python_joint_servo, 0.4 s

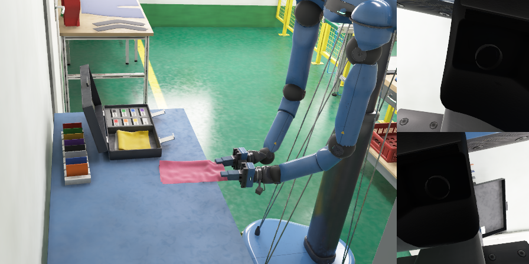R joints -46 -9 59 -126 -53 51, 445 -50 10, 100 9 -2, 2 0 100, 2. L joints -45 -8 58 -127 -53 52, 448 44 10, 99 -10 -1, -1 0 -100, 2. Torso joints 745. Base. Camera 979 1521 1102, -23 -84 -50, -97 22 8
right.servo_j([-0.795, -0.149, 1.031, -2.194, -0.929, 0.896])
right.gripper.move(0.002)
left.servo_j([-0.791, -0.137, 1.015, -2.222, -0.922, 0.913])
left.gripper.move(0.002)
torso.move(0.745)
base.move(0.000, 0.000, 0.000)

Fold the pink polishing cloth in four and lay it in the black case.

right.servo_j([-0.753, -0.269, 1.400, -1.899, -0.704, 0.539])
right.gripper.move(0.000)
left.servo_j([-0.757, -0.255, 1.391, -1.901, -0.699, 0.536])
left.gripper.move(0.000)
